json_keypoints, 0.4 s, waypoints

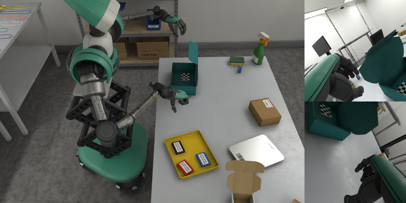R 473 -164 852, 16 -8 -98, 72 69 6, 41, tips 15 8 125, 15 85 125, 6 43 74, -10 40 66, -22 39 60. L 476 376 978, 41 -44 -80, -70 40 -59, 28, tips 15 -25 125, 21 -68 125, 4 -68 126, -13 -69 121, -27 -71 109. Base. Camera 440 -1217 1917, -8 71 -70, 100 5 -6
{"right": {"points": [453.6, -154.3, 970.5, 450.6, -185.3, 850.6, 494.8, -143.1, 854.2], "thumb": [14.7, 8.2, 124.7], "index": [15.1, 85.4, 125.3], "middle": [6.1, 43.4, 74.0], "ring": [-9.9, 40.3, 66.2], "little": [-21.6, 39.1, 59.8]}, "left": {"points": [426.4, 429.4, 1073.1, 459.3, 386.2, 963.4, 493.1, 366.6, 991.9], "thumb": [15.3, -24.8, 124.5], "index": [21.1, -68.2, 125.4], "middle": [4.2, -68.2, 125.6], "ring": [-12.7, -68.8, 121.4], "little": [-27.2, -71.5, 109.2]}, "base": [0.0, 0.0, 0.000]}

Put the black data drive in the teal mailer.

{"right": {"points": [461.9, -324.1, 965.4, 436.3, -340.4, 845.2, 492.2, -314.8, 845.6], "thumb": [14.7, 7.9, 124.7], "index": [15.2, 85.6, 125.3], "middle": [6.1, 43.4, 74.1], "ring": [-9.9, 40.4, 66.3], "little": [-21.4, 39.1, 59.9]}, "left": {"points": [426.6, 429.3, 1073.1, 459.4, 386.1, 963.4, 493.2, 366.6, 991.8], "ring": [-12.7, -69.3, 121.5], "little": [-27.0, -71.3, 109.6]}, "base": [0.1, -0.1, 0.000]}
